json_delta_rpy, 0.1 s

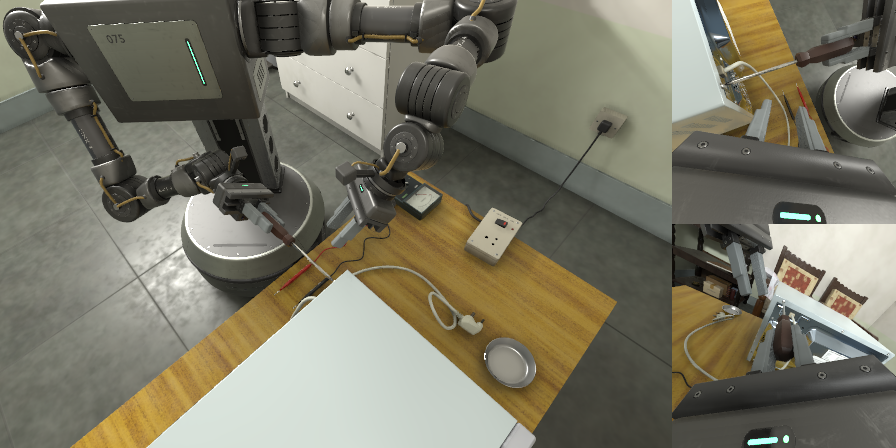R 427 241 253, 71 71 -1, 55 -54 63, 22. L 454 367 267, 21 -60 -77, -97 -24 -8, 35. Camera 821 406 801, -58 -6 -81, -3 100 -6

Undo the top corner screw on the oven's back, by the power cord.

{"right": {"position": {"x": 0.8, "y": 1.8, "z": -0.5}, "grip": 0.11}}
